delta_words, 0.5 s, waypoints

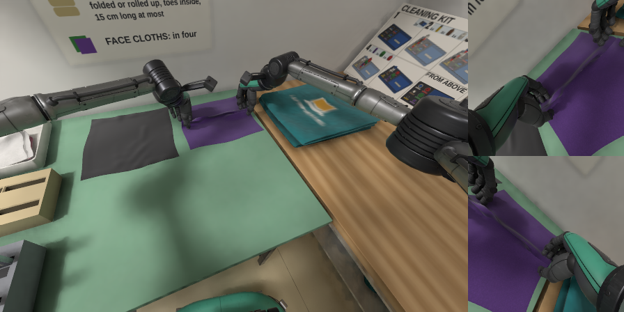R 55 401 558, -6 100 -2, -53 -1 85, 25, tips 15 28 125, 21 68 126, 4 68 125, -13 68 122, -27 70 109. L -136 400 478, 5 100 -1, 15 -2 -99, 23, tips 15 -30 124, 21 -68 125, 4 -68 125, -13 -67 122, -27 -69 109. Base. Head -10 38. Camera 1218, 3 77 64, 100 -4 0

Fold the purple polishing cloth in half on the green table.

R up 1 near 1 tipaway 0 close 6t501504499i500496499m500498499r500494500l500494500 L right 1 up 1 near 1 tipaway 0 close 4t500497500i500504499m500503499r500505500l500505500 B500500500 E499500
